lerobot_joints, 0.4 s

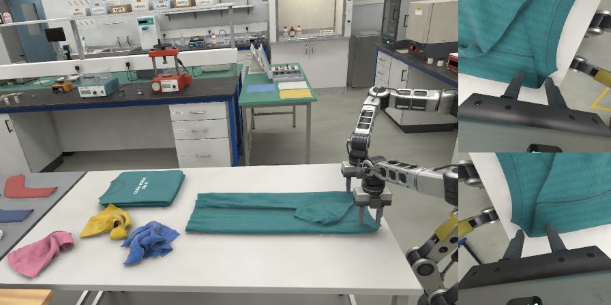R joints 92 27 -109 94 91 -72 -24, 449 -97 839, 0 0 -100, 100 2 0, 44. L joints 88 28 -104 95 88 -76 -22, 447 97 839, -1 0 -100, -100 -1 1, 45. Torso joints 380. Base. Camera 767 1069 1571, 13 -90 -42, -99 -11 -8
{"right_j1.pos": 92.3, "right_j2.pos": 27.0, "right_j3.pos": -109.2, "right_j4.pos": 94.4, "right_j5.pos": 90.6, "right_j6.pos": -71.8, "right_j7.pos": -23.9, "right_grip.pos": 40, "left_j1.pos": 88.5, "left_j2.pos": 28.0, "left_j3.pos": -103.9, "left_j4.pos": 94.7, "left_j5.pos": 87.6, "left_j6.pos": -75.8, "left_j7.pos": -22.0, "left_grip.pos": 41, "t1.pos": 379.6, "forward.pos": 0.0, "left.pos": 0.0, "turn_left.pos": 0.0}

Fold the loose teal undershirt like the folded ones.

{"right_j1.pos": 89.8, "right_j2.pos": 26.7, "right_j3.pos": -108.9, "right_j4.pos": 93.9, "right_j5.pos": 88.4, "right_j6.pos": -71.1, "right_j7.pos": -23.4, "right_grip.pos": 40, "left_j1.pos": 87.5, "left_j2.pos": 27.3, "left_j3.pos": -105.6, "left_j4.pos": 93.9, "left_j5.pos": 86.6, "left_j6.pos": -73.6, "left_j7.pos": -21.8, "left_grip.pos": 41, "t1.pos": 380.2, "forward.pos": 0.0, "left.pos": 0.0, "turn_left.pos": 0.0}
